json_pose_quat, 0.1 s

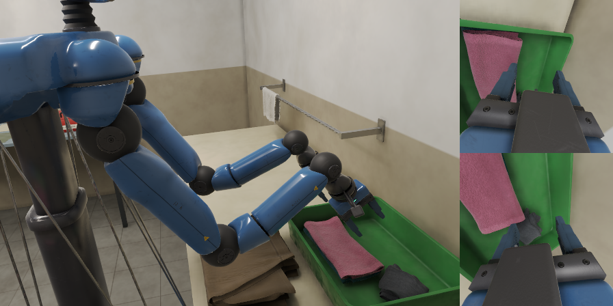R 678 -150 171, 57 -1 -82, 82 0 57, 67. L 680 45 173, 58 0 -82, 82 -1 58, 66. Base. Camera 184 -845 702, 17 92 -36, 98 -21 -7
{"right": {"position": [0.678, -0.150, 0.171], "rotation": [0.215, 0.676, 0.673, 0.209], "gripper": 0.067}, "left": {"position": [0.680, 0.045, 0.173], "rotation": [0.213, 0.676, 0.672, 0.213], "gripper": 0.066}, "base": [0.000, 0.000, 0.000]}

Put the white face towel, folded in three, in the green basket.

{"right": {"position": [0.662, -0.150, 0.203], "rotation": [0.254, 0.663, 0.659, 0.249], "gripper": 0.072}, "left": {"position": [0.663, 0.045, 0.204], "rotation": [0.252, 0.663, 0.658, 0.254], "gripper": 0.071}}
